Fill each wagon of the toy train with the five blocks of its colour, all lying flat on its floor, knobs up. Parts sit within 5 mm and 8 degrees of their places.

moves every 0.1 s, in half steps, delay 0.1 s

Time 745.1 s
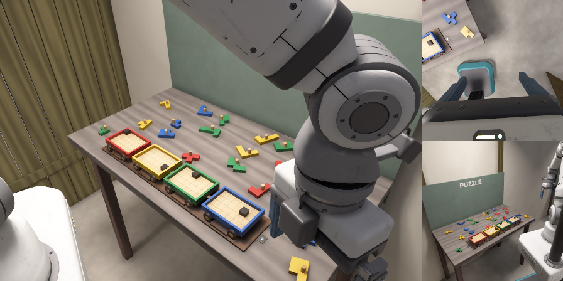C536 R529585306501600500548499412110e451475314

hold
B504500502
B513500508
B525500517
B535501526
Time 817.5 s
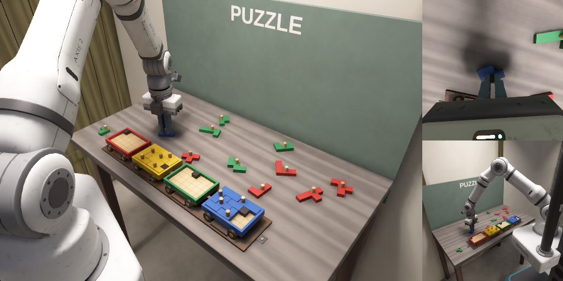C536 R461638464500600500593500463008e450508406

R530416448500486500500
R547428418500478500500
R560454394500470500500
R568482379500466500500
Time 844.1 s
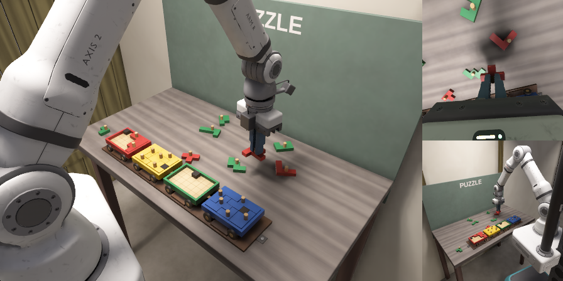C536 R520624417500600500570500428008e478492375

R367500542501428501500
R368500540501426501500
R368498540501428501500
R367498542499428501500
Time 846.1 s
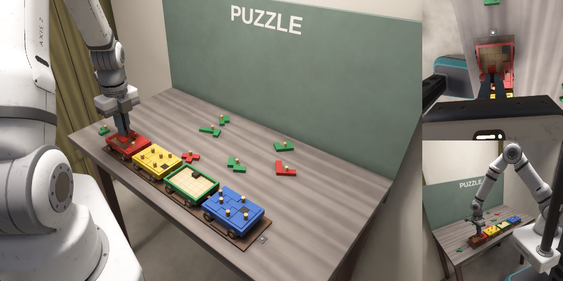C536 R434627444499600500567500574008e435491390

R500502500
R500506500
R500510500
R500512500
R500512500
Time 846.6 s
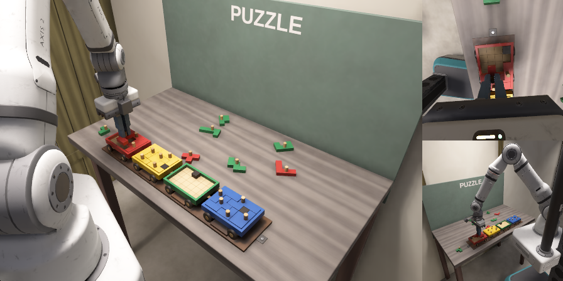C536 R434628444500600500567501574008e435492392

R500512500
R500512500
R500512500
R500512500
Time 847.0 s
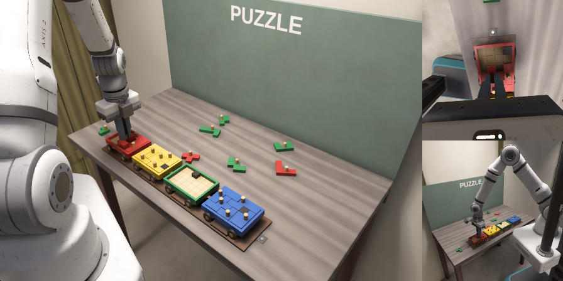C536 R434631444499600500567500574008e435494393

R501512499
R503510497
R501508499
R500506500501502499510
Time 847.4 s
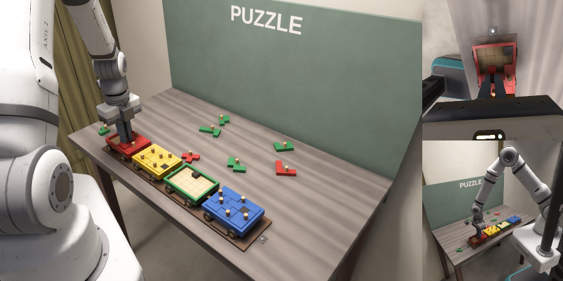C536 R435633443499600500567501574008e435495395

R500504500501500499508
R499500499500500500500
hold
R500500500
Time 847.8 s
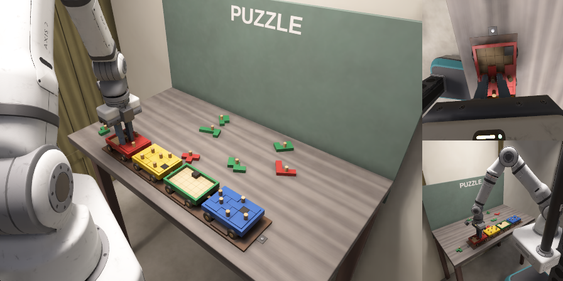C536 R434634443500600500568500574016e435495395

hold
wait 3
R500482500
R501468499
R507466498500504500500
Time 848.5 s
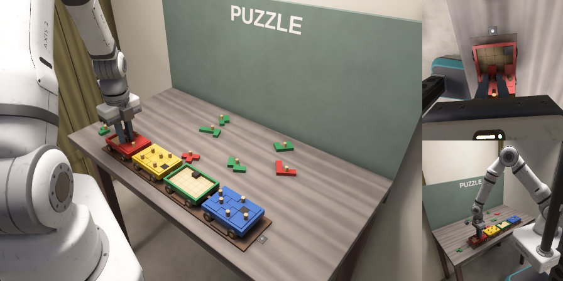C536 R434632443500600500568500574016e435495394

R517480497500512500509
R545490493500528500500
R573496487500546500500
R600498482499562499500
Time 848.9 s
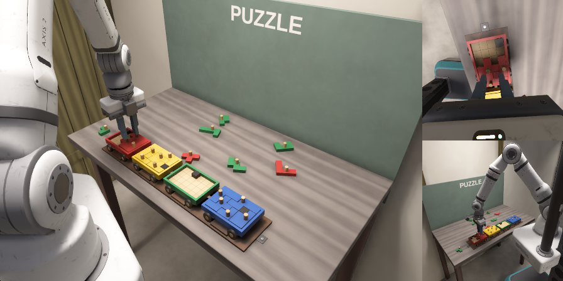C536 R440628442500600500577500564025e438492391

R611500482499572499500
R618502480500576500500
R618508480500576500500
R611526482499570499500
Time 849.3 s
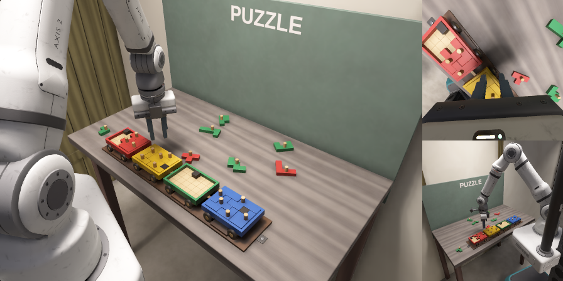C536 R463628439499600500598501520025e449491389

R600542485499564499500
R570544490500546497500
R542534493501526499500
R515518495501510499500
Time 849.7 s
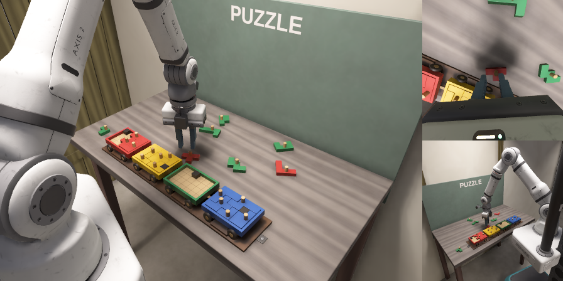C536 R481636436500600500598500481025e462496391

R504508498
hold
hold
R500498500
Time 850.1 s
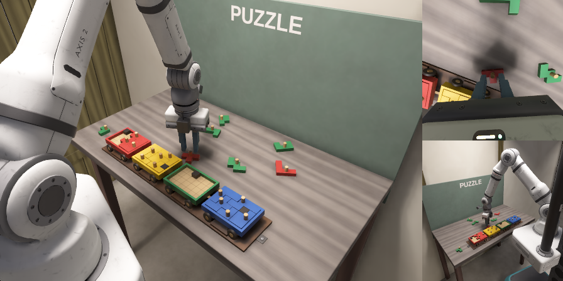C536 R482637436500600500598500479025e464498392

hold
hold
R500498500
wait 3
R500510500
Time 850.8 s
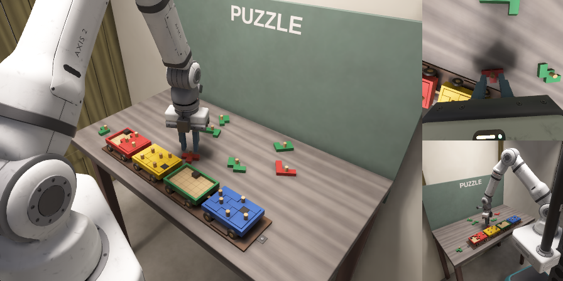C536 R482637436500600500598500479025e463498392

R500520500
R500524500
R500520500500500500475
hold
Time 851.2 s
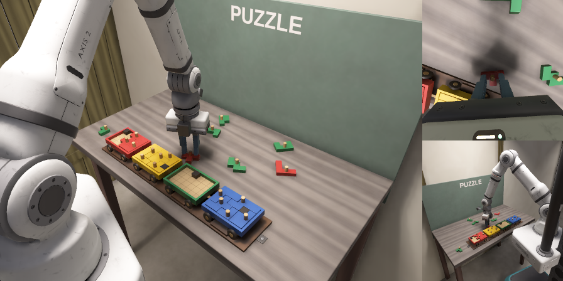C536 R482640436500600500598500479025e464500394

hold
hold
hold
hold
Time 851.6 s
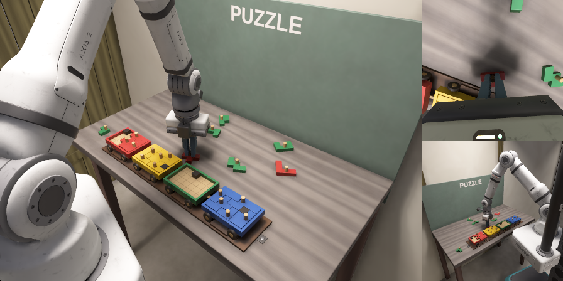C536 R482641436500600500598500479008e465501395

R500498500
R499482501
R493462502500496500500
R472434509500484500500
R447418518500468500500
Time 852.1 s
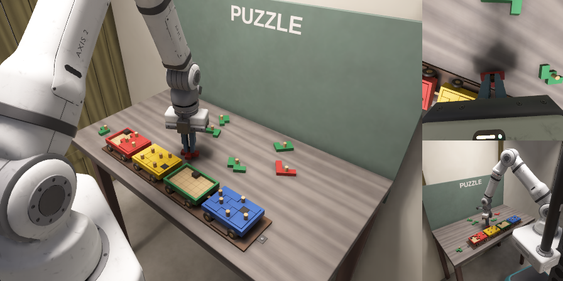C536 R480635436500600501598500483008e462496391

R412428529500448500500
R388454537499434501500
R374482543499426501500
R371494543499424501500
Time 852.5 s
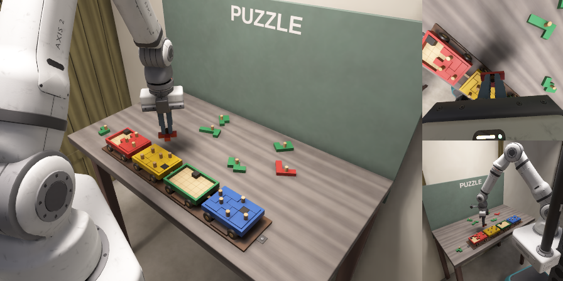C536 R459624443500600500597500524008e448491388

R372500541501424501500
R378500541501426501500
R402502534501440501500
R430502524500458500500
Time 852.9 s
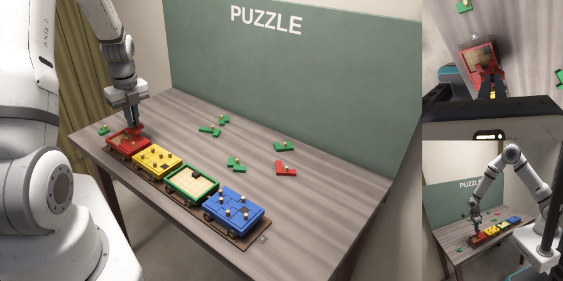C536 R438624450500600500577500564008e438492391

R465508514500478500500
R487512505
R500512500
R500506500
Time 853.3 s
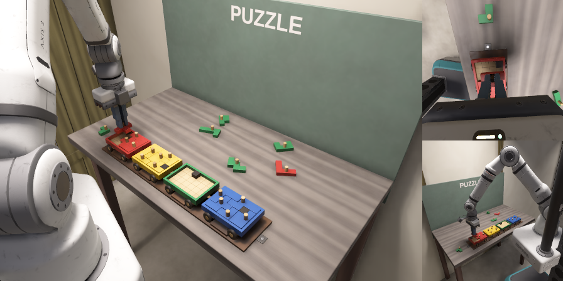C536 R431626452501600500567500574008e433495394

hold
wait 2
R500500500
R501504499
R501506499
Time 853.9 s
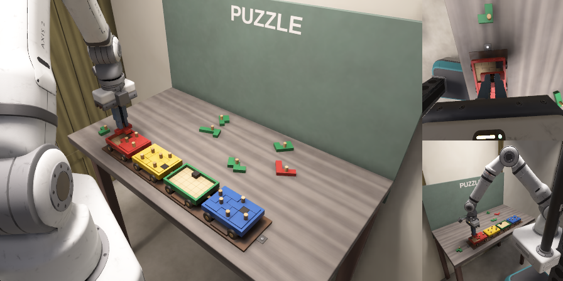C536 R431626453500600500567500574008e433495394

R501510499
R500510500
R500512500
R500512500
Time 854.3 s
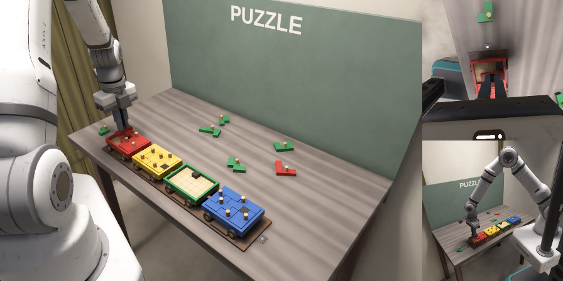C536 R431629452500600500567500574008e433496396

R500512500
R500512500
R500512500
R500512500
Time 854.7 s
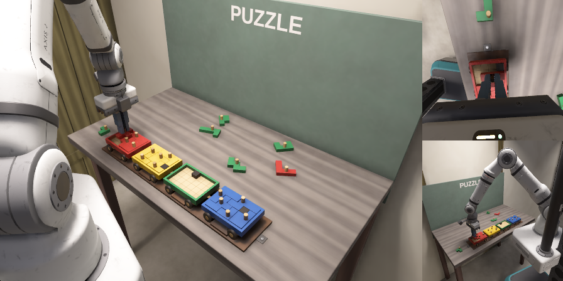C536 R431631453501600500567500574008e433497397

R501512499
R501510499
R500506500500500500510
R500502500500500500508
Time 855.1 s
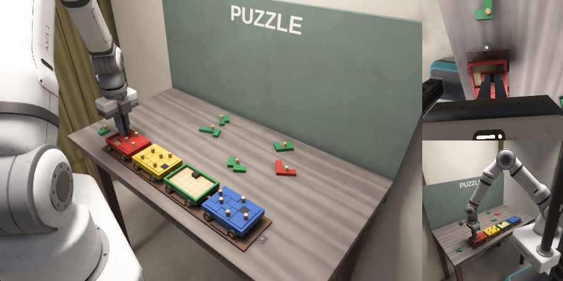C536 R431633452500600500567500574008e433498398

hold
hold
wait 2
R500482500
R503466500
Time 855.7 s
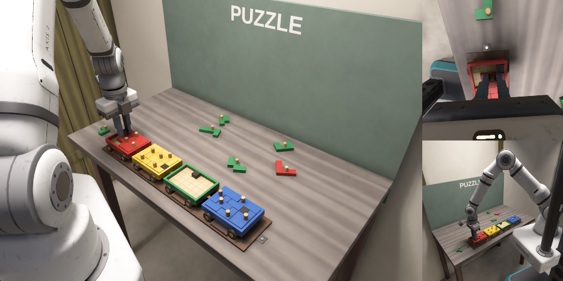C536 R431633452500600500567500574016e433499398

R515460495501506501500
R534468488500514500509
R569480477500526500500
R597490468500536500500
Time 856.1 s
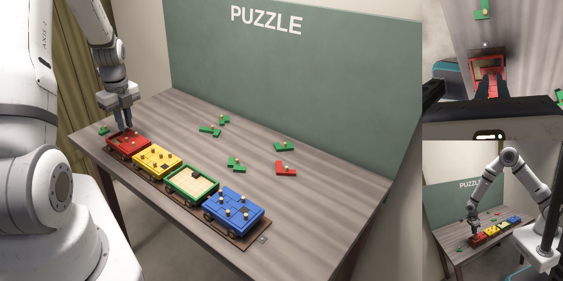C536 R434627451500600500570500571016e435494394

R618498463499542501500
R622500462500544500500
R623500460499546499500
R625500459499546499500
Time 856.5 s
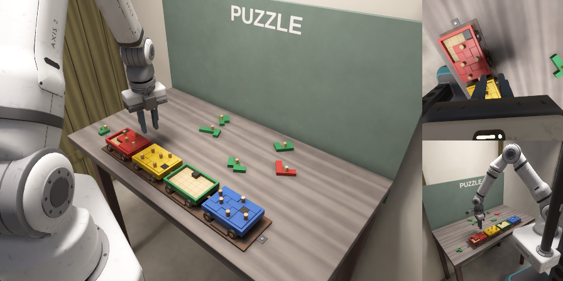C536 R456626445499600500587500550025e447492390

R626500460499544499500
R625500461500544500500
R623500460501546499500
R623500460500546497500
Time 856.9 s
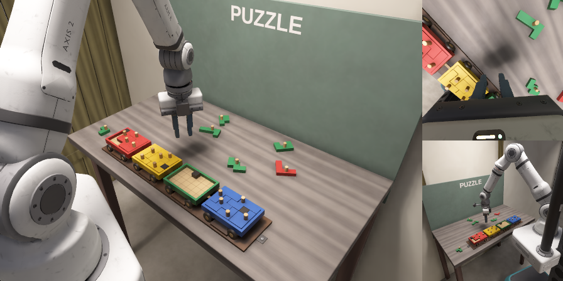C536 R481626437499600500598501521025e460492386

R623500460499546499500
R625498461499544499500
R626500460500544500500
R625500461499546499500
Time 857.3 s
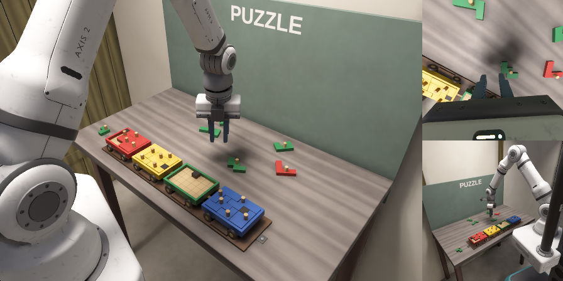C536 R506625429499600500599501489025e473494381

R625506461499546499500
R622514462499544499500
R616534462501542499500
R604552466501538499500
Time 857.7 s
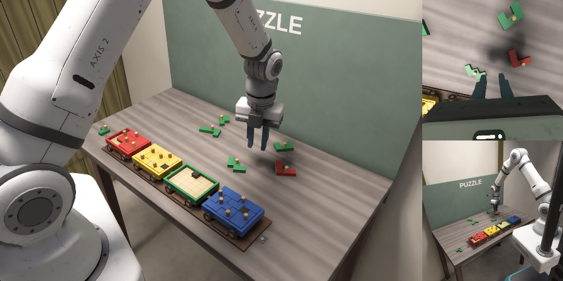C536 R531627421499600500591500459025e487499377

R574552477499528499500
R544538486499516499500
R517518494
R504506498
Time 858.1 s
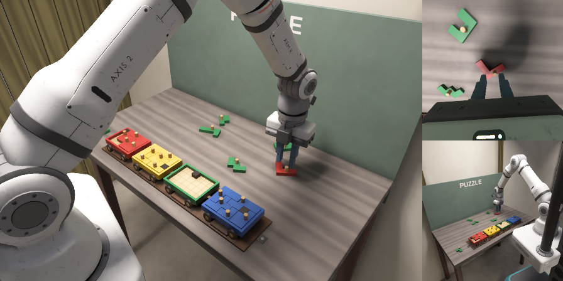C536 R547636416499600500581500441025e498509377

hold
hold
hold
R500510500
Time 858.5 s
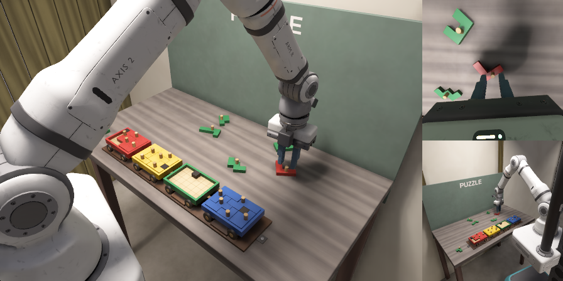C536 R548637416500600500580500440025e499509377

R500520500
R500526500
R500520500500500500475
R500510500
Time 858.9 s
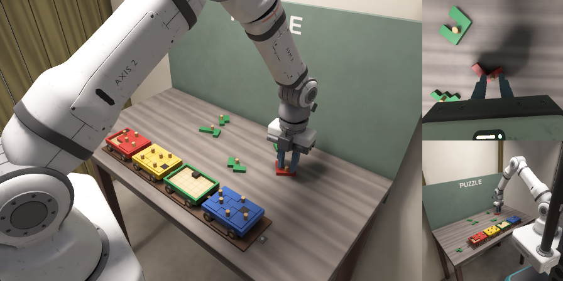C536 R548641416500600500580500441025e500511378

hold
hold
hold
hold
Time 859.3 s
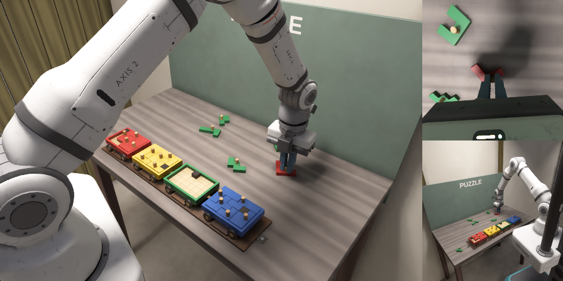C536 R548641416500600500580500441008e500512378

R499498501
R499482501
R493462502500502500500
R472432506500504500500
R442414514500508500500
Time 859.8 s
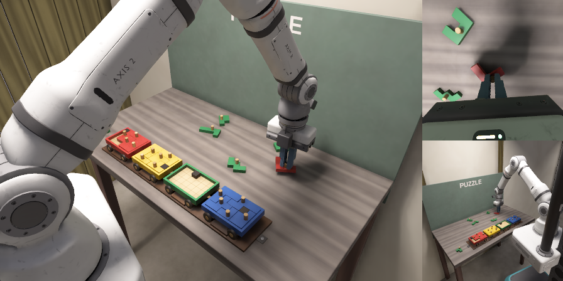C536 R546635416500600500580500439008e497507377

R406426524500514500500
R379454529500518500500
R366482533499520501500
R362494535499520501500
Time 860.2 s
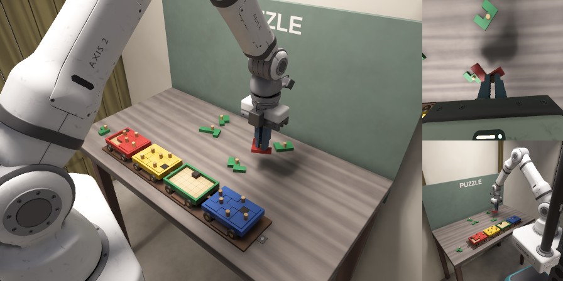C536 R528624421501600500574499432008e486497376

R361500533501520501500
R362500535501520501500
R364500533500520500500
R364500533499520501500
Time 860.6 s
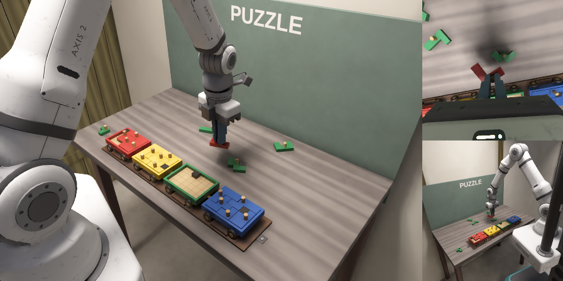C536 R500624428500600500563500423008e471491380

R362500535500520500500
R362500535501520501500
R362500535501518501500
R364500536500518503500
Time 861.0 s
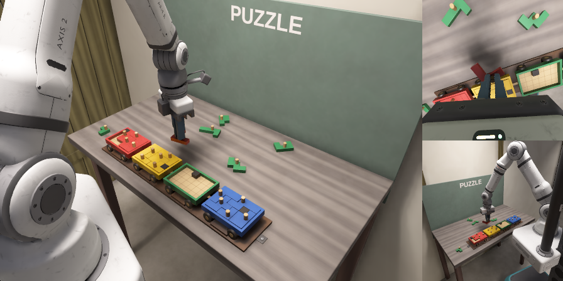C536 R469624435501600500551500414008e453489384

R362500535499520501500
R362500535500520500500
R364500536501520501500
R371500534501518501500
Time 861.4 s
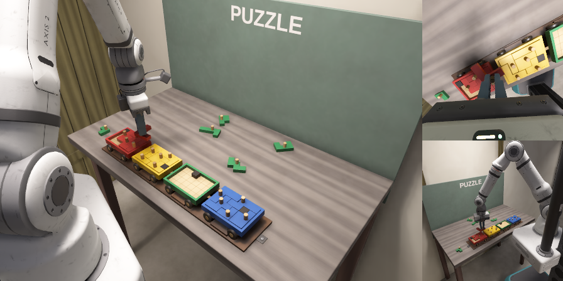C536 R441624442501600500539500408008e439489388

R396502528500516503500
R426502520500512500500
R462506511
R486512506
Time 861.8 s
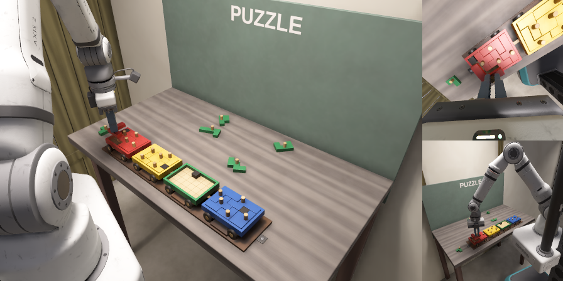C536 R425624446501600500530500405008e430491390

R500512503
R501508501
hold
hold
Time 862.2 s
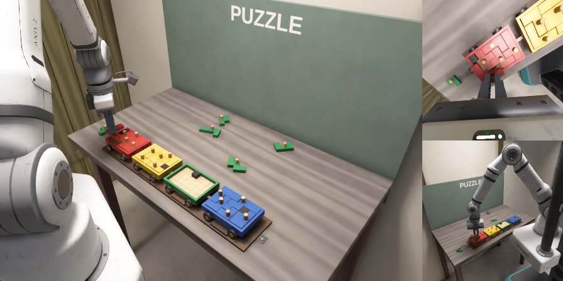C536 R425626446500600500531500405008e430492391

hold
R500502500
R501504501
R501508501
R500510500
R500512500
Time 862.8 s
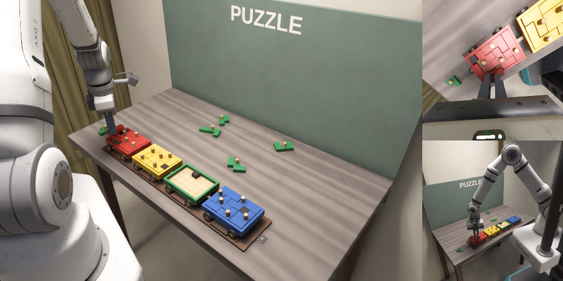C536 R425627446500600500531500405008e430493392

R500512500
R500512500
R500512500
R501512499
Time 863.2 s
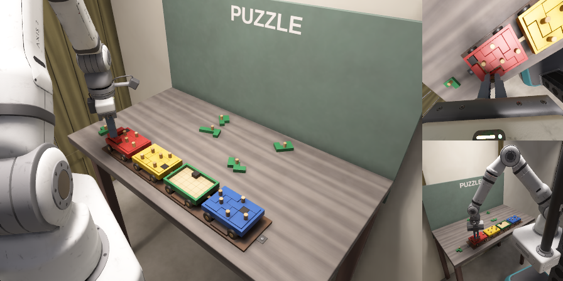C536 R425630446500600500531500405008e430494394

R501512499
R500512500
R500510500
R500508500500500500510
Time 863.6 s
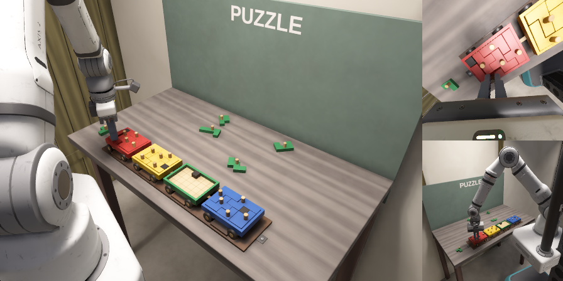C536 R425632446500600500531500405008e430496395

R500504500500500500508
hold
hold
hold
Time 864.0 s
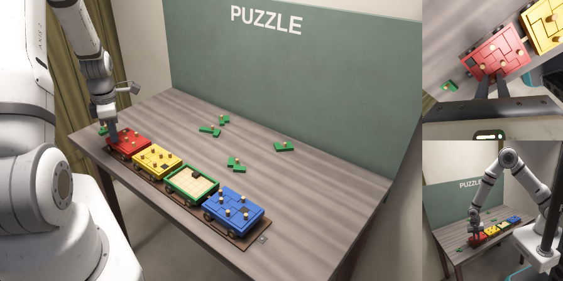C536 R425633446501600500531500405016e430496396

hold
R500482500
R499466501501498501500
R490458513501492501500
R480468533500482500509
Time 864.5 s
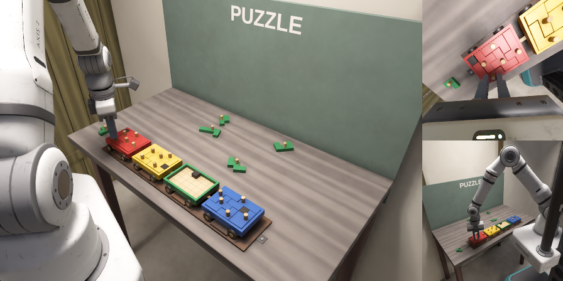C536 R424628447500600501533501405016e430494393

R461486567500466500500
R446506595499452501500
R439534605499446501500
R443554600500448500500
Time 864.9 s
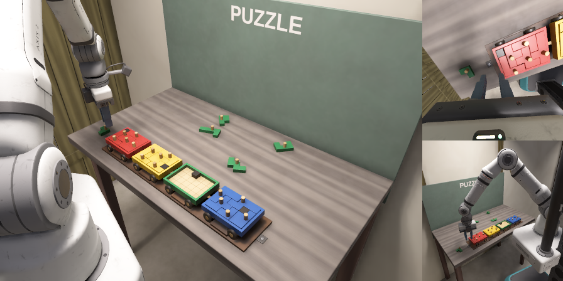C536 R415628463500600500558500419025e425502401

R458554570501462499500
R476538543503478500500
R489520517501490501500
hold
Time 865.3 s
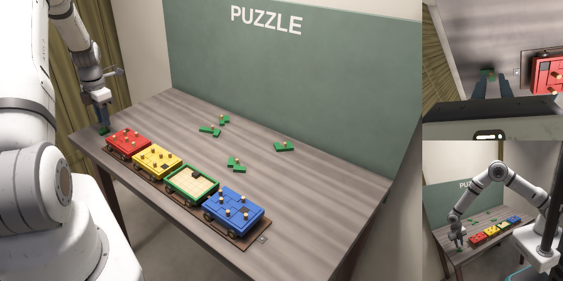C536 R409636473500600500572500431025e421511408

hold
hold
R503510500
R501520501
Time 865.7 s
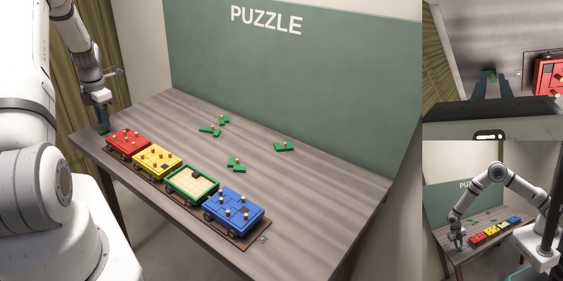C536 R409637474500600500573500432025e421513409

R501524501
R500518500500500500475
R500510500
R500504500
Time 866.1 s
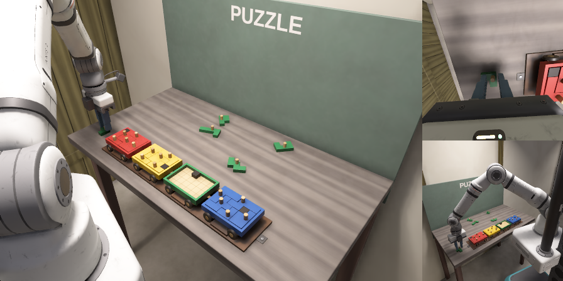C536 R409641474500600500573500431014e421515411

hold
hold
hold
R500498500
R501482499
